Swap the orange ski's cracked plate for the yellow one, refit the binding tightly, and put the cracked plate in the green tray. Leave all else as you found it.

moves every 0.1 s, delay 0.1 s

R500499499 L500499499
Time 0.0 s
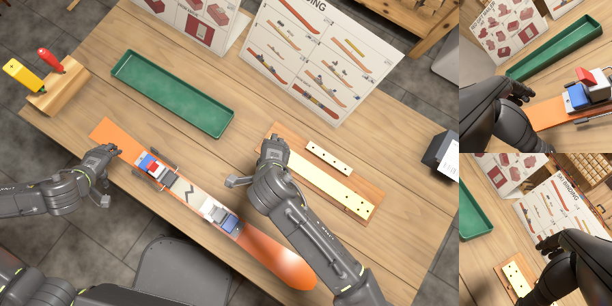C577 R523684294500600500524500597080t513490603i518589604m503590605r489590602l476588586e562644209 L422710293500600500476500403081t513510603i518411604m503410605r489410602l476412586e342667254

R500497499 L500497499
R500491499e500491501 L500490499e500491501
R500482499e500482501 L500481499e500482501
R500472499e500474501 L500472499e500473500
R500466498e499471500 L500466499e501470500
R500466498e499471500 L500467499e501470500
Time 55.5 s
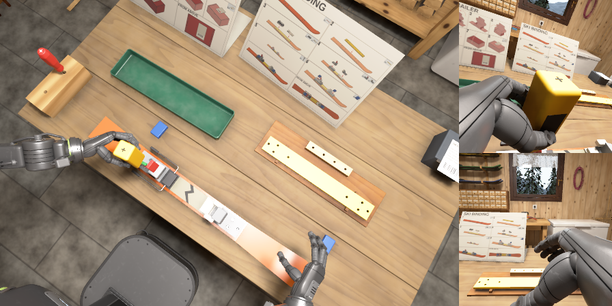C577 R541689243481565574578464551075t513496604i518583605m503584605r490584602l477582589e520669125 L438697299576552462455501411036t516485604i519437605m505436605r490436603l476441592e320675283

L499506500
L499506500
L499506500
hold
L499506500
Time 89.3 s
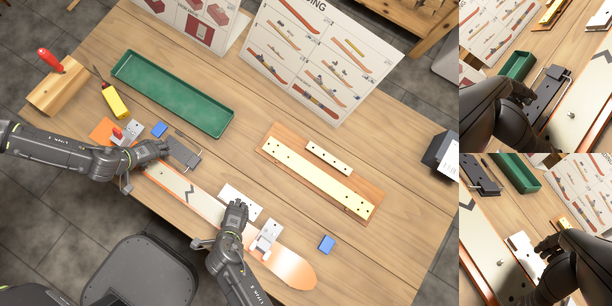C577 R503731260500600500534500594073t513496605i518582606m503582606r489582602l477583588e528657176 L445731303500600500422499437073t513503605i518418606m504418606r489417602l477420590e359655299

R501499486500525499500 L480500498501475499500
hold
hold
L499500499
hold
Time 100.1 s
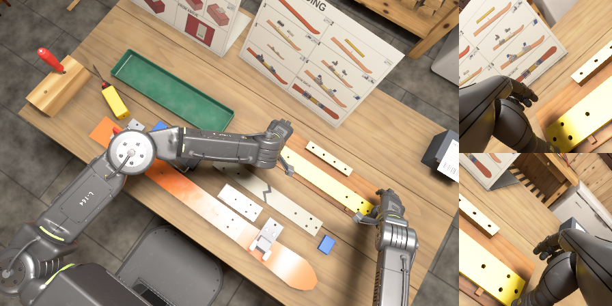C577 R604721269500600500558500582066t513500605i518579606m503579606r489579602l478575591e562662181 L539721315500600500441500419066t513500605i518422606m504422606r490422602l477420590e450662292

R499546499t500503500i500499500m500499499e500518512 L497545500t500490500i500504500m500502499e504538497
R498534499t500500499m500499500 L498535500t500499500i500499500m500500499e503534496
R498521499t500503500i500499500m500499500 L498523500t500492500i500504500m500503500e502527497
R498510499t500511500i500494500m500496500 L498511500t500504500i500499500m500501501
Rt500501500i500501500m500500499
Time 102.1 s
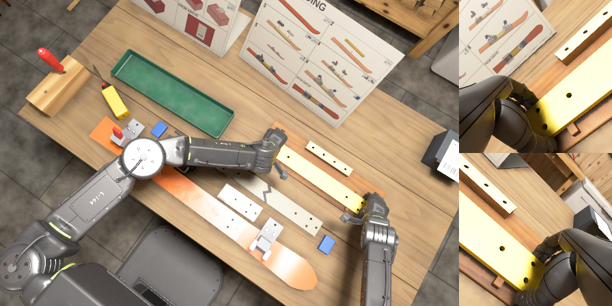C577 R604739269500600500558500582049t513508605i518570606m504571606r489571602l477570592e561669185 L539739315500600500442500419050t513492605i518430606m504429605r490429602l477431592e451676291

Rt501519497i500491499m500497499r500498499 Lt501482497i500508499m500502499r500501500
Rt502525496i500488499m500494499 Lt502473495i500512498m500503499r500502500
Rr500496500 Lm500505499
Rt502524495i499485498m500490498l500497500 Lt501476495i499515498m500509499l500503500
R498497500 L498498499
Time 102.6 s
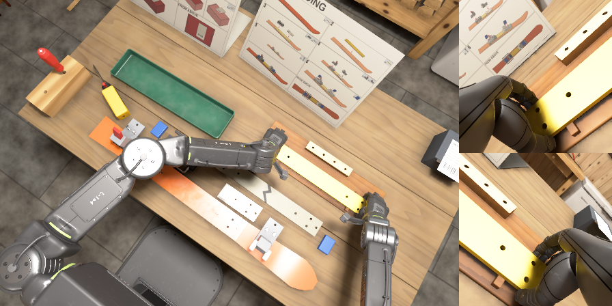C577 R604739269500600500558500582047t513511605i518570606m503571605r489571602l477568592e561669185 L539739315500600500442500419047t513489605i518430605m504429605r489429602l477432592e451676291

R498496500m500490499 L498496499
R498490499i500486498m500491499 L498491499t502478496i500513499m500508499
R498483499t501523496i500488499m500492499 L498483499t501480497i500512499m500507499r500503499
R498472499t501521496i500489499m500493499 L498472499t501481497i500511499
R498459499t501519497i500490499 L498459499t501482497i500510499m500506499
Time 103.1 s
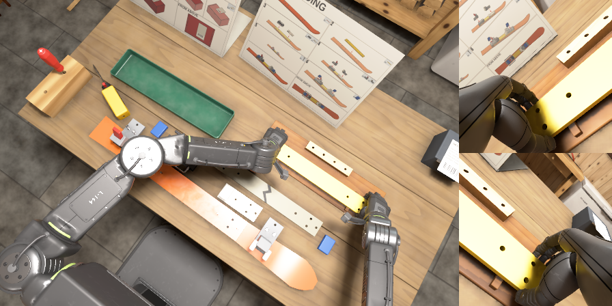C577 R604736269500600500558500582047t513510605i518569605m503570605r489570602l477566592e562668184 L539736315500600500442500419047t513490605i518431605m503430605r489430602l477435592e450674292

R487453499t501517497i500491499m500494499 L487453499t501483497
R469456498t501516498r500497499 L469457498t501484498i500509499e469470522
R450466497t501515498i500492499 L449467498t501483497e452473531
R436478497t501516498 L436479497t501481497i499510499e443477532
R430488497t501518497i500492499 L429488496t502480497i499511499e438482529
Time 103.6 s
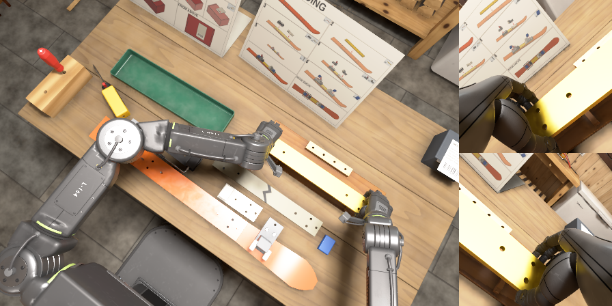C577 R594720268501600500558500582047t513509604i518569605m503569605r489569602l477566592e562661179 L529720315500600501442501419047t513490604i518431605m503430605r489430602l477435592e442664299

R427493496t501519497i499491499 L427493496t502479497m500507499
R427495496 L427495496
R427495496t501520497e499492502 L426496496
R427495496i500490499e499493508 L426495496
R426495496e498491515 L426495496
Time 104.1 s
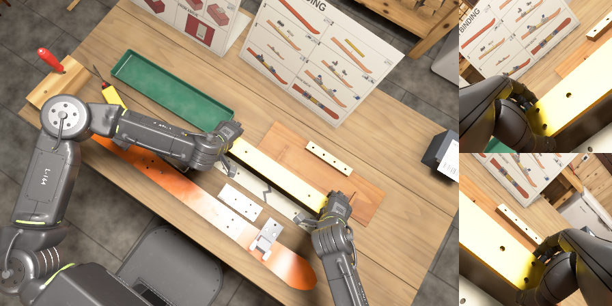C577 R566717268501600500558499581047t513510604i517569605m503569605r489570602l477566592e562657174 L501718314501600501442501419047t513490605i517431605m503430605r489430602l477435592e416659309

R426495496e497491521 L426496496
R426495496 L426496496
R439496496 L439497496
R461497497 L460497497
R482499498
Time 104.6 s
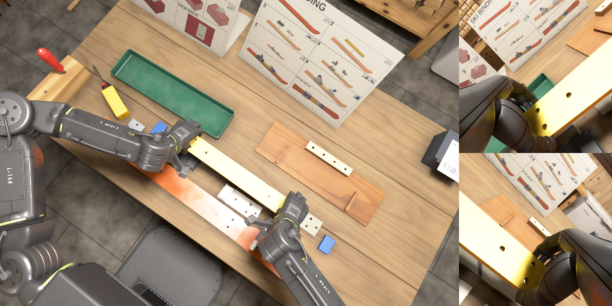C577 R538715267501600500558499581047t513510604i518569605m503569605r489570602l477566592e561654181 L473716313501600501442501419047t513490605i517431605m503430605r489430602l477435592e387658310

hold
Lt500480497
hold
hold
hold
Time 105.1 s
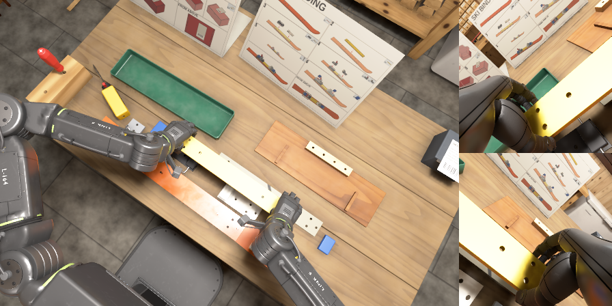C577 R536715267500600500558500582047t513510604i518569605m503569605r489570602l477566592e560654184 L470716313500600500442500419047t513490605i517431605m503430605r489430602l477435592e383658309

hold
R500500499
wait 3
B499501500
B493505500
B481514500
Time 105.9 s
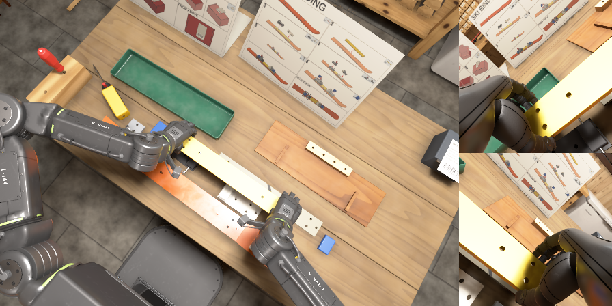C577 R535716267500600500558500582047t513510604i518569605m503569605r489570602l477566592e560654184 L470716313500600500442500419047t513490605i517431605m503430605r489430602l477435592e383658309

B469523499
R494496497 B459530499
L494498498 B455533499
B456533499
B464528499
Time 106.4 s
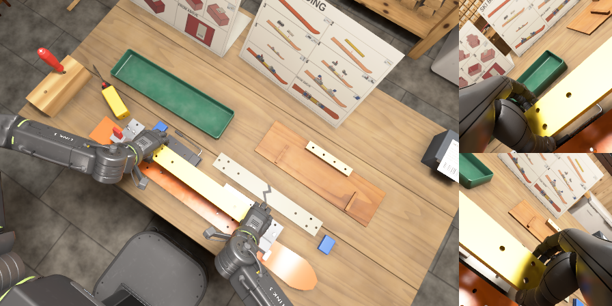C577 R513715259501600500558500582047t513510604i518569605m503569605r489570602l477566592e541653177 L448715305500600500442500419047t513490605i517431605m503430605r489430602l477435592e364658302

B475519500
B488509500
hold
hold
hold
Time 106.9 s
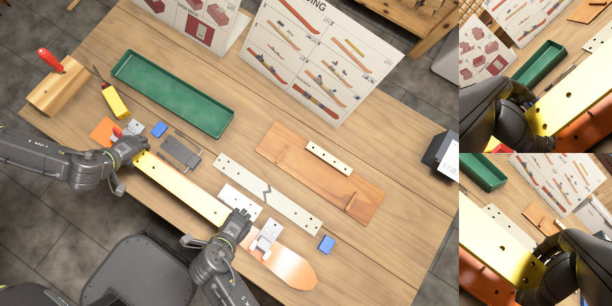C577 R504716256500600500558500581047t513510604i518569605m503569605r489570602l477566592e528654173 L439716302500600500442500419047t513490605i517431605m503430605r489430602l477435592e351659299

hold
hold
hold
hold
hold
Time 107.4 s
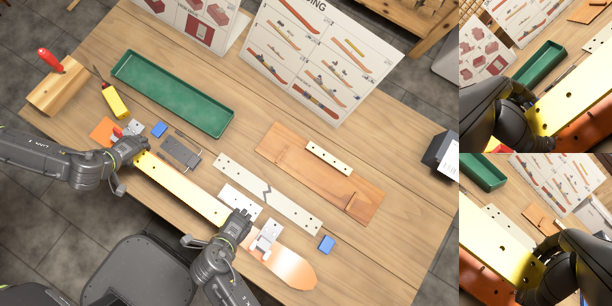C577 R504716256500600500558500581047t513510604i518569605m503569605r489570602l477566592e528654173 L439716302500600500442500419047t513490605i517431605m503430605r489430602l477435592e351659299

hold
L499499499
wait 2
R499515499 L499515499
R499532499 L499532499
R499546499 L499546499
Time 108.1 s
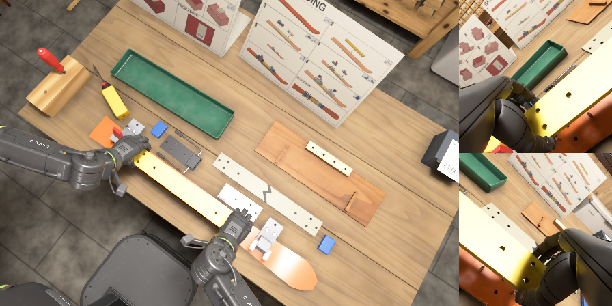C577 R504716256500600500558500581047t513510604i518569605m503569605r489570602l477566592e528654173 L439717302500600500442500419047t513490605i517431605m503430605r489430602l477435592e351659299

R499547499500500500500 L499548499499500500500
R499535498e500515509 L499535499
R499519498e500507505
R499506498500500500500t500520497m501493499
hold
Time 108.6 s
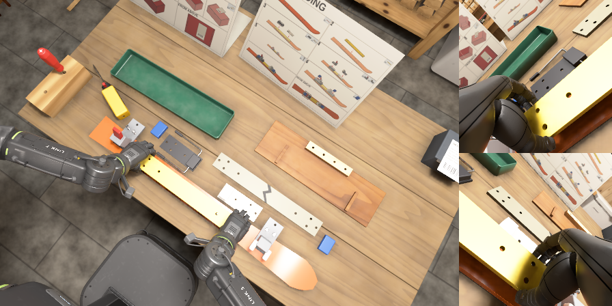C577 R503732256500600499558501582047t513510604i518569605m503569605r489570602l477566592e529662176 L439733302500600499441499419047t512490605i517431605m503430605r489430602l477435592e353667300

hold
hold
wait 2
R501498500
hold
hold
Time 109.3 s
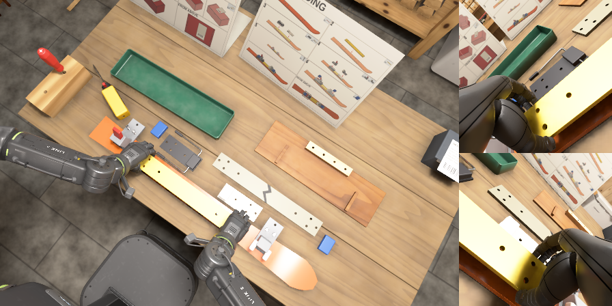C577 R504733256500600499558501582047t512510604i518569605m504569605r489570602l477566592e528662176 L438733302500600499441499419047t513490605i517431605m503430605r489430602l477435592e353667300

R500499499
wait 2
R500502499 L500501500
R501504500 L501504500501500500500
R501505500 L501505500
R501504500 L501505500
R500504499 L500503500
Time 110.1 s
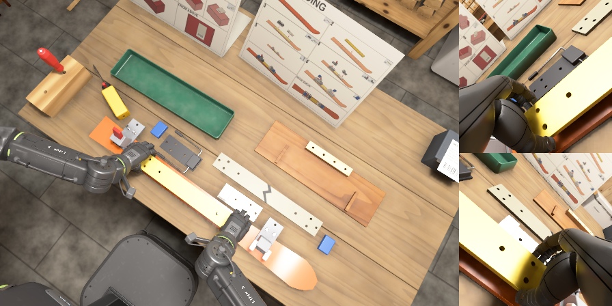C577 R504734256500600499558501582047t512510604i518569605m504569605r489570602l477566592e528662177 L439734302500600499441499419047t513490605i517431605m503430605r489430602l477435592e354668300

R500503499 L500503499e503500501
R499504498 L499503499e503499501
R500504499 L499504499
R499506499 L499506499
R500507499 L499507499
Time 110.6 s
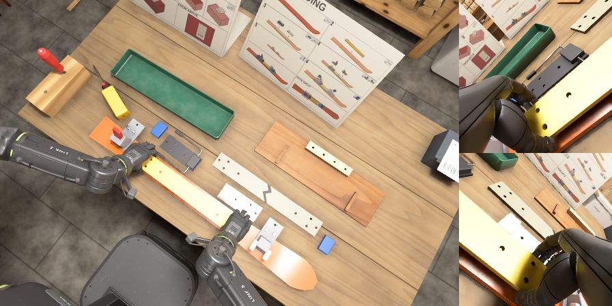C577 R504736256500600499558501582047t513510604i518569605m504569605r489570602l477566592e529663177 L439736302500600500441500419047t513490605i517431605m503430605r489430602l477435592e355668300

R500507499 L499508499
R500507499 L499507499
R500506499 L499506500
R500505499t501520497 L499504500
hold
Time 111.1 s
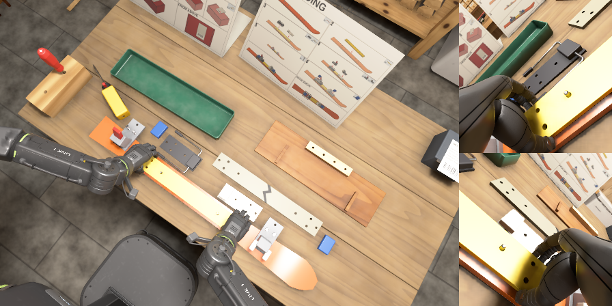C577 R504739256500600499558501582047t512510604i518569605m504569605r489570602l477566592e528665178 L439739302500600500441500419047t513490605i517431605m503431605r489430602l477435592e355670300

R499502499500501500500
hold
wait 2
R500503499t501515498i500493500m499495499r500498500 L499504500t500485498i500508500m500505499r500502500
Rt500505500i500498500m500498500r500499500 Lt500495500i500503500m500502500r500501500
R500501499t500499500i500501500m500501500r500501500l500501500 L499502500t500501500i500499500m500499500r500499500l500499500
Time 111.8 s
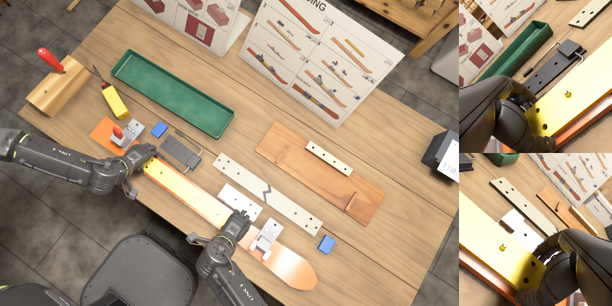C577 R504739256500600500558500581047t512510604i518569605m504569605r489570602l477566592e528665178 L439739302500600500441500419047t513490604i517431605m503431605r489430602l477435592e355670300

R500497499t500499500i500501500m500501500l500502500 L500498500t500501500i500498500m500499500r500498500l500498500
R500488499t500499500i500502500m500502500r500502500l500503500 L499489499t500501500i500498500m500498500r500498500l500497500
R499479500500498500500t500498500i500503500m500503500r500503500l500503500 L501480499499502501500t500502500i500497500m500497500r500497500l500497500
R498474504500490500500t500494500i500506500m500506500r500506500l500507500 L507474499500510500500t500506500i500495500m500494500r500494500l500494500
R497476509500480500500t500493500i500506500m500506500r500506500l500509499e500484494 L514476500500519500500t500507500i500494500m500494500r500494500l500490498e500485499
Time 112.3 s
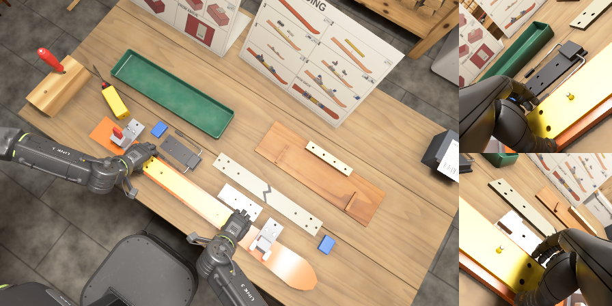C577 R504735256500600500558500582053t512506604i518572605m504572605r489573602l477569592e529663176 L439735302500600500441500420053t513493605i517428605m503428605r489427602l476431592e354668300

R497484515500472500500t500495500e499486497 L521483501500528500500t500505500l500491498e505486501
R497492518500467501500t500498500e499487499 L525491502500533500500e508488501
R497497519500464501500 L527496502500536500500e513491501
R497499519500463501500 L528499502500536499500e515493502
R497499519501463500500l500501500 L528499502500537499500e520492502
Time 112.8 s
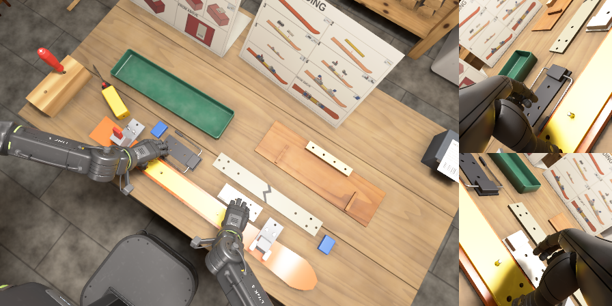C577 R503731262500600498520502598064t512501605i518577605m504577605r489578602l477577591e528658176 L448730303499600500414499450064t513499605i517423605m503423605r489422602l476421590e357663300

R497498520501463500500 L528499502500537499500
R498499520501464500500l500501500 L528499503500537499500
R498498521501464500500l500501500 L528499503500536499500
R497499521501464501500 L529498503500536498500
R497499520501463501500 L528499502500536498500
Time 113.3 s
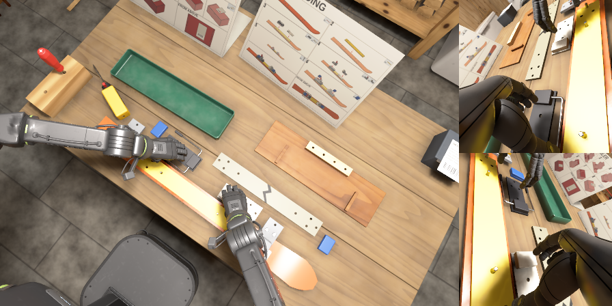C577 R503730270501600498474502597064t512501605i518577605m504577605r489578602l477579590e527656182 L458730304498600500400498494064t513499605i517423605m503423605r489422602l476421590e365662301

R496499519501462501500 L528499502500537499500
R496501519502463501500 L527501501500537499500
R495507517502465501500 L526507500500534499500
R495513515501470501500 L522514500500530498500
R496513510501479501500e487517526 L515513499500520499500
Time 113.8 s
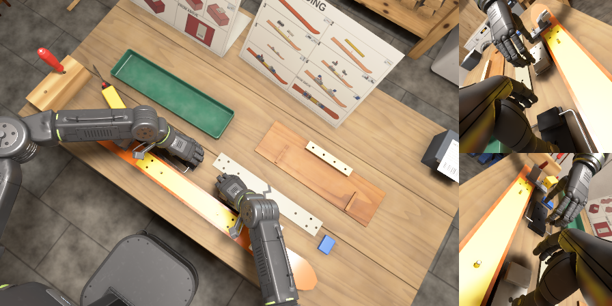C577 R502731278500600499430501572064t512501605i518577605m504577605r489578602l477578591e524669192 L470731305499600500410499543064t513499605i517423605m503423605r489422602l476421590e380672300

Re492509514 L507508499
hold
hold
hold
hold
